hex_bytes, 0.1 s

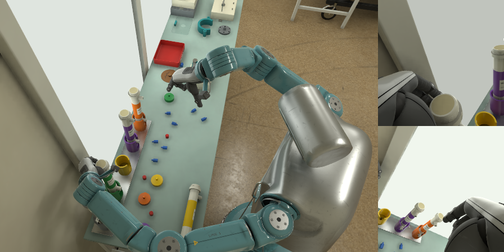R 4 753 614, 0 100 0, -85 0 53, 72, tips 15 -12 123, 16 105 124, 6 44 74. L -286 986 465, 25 90 37, 78 4 -62, 31, tips 16 -23 124, 22 -71 125, 4 -66 125. Base. Camera 1254, 2 83 55, 100 -3 0

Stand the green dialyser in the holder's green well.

8008008008008008004038008008008008008008008008007E67FE838800800800D59800800800800800800800800800800800800
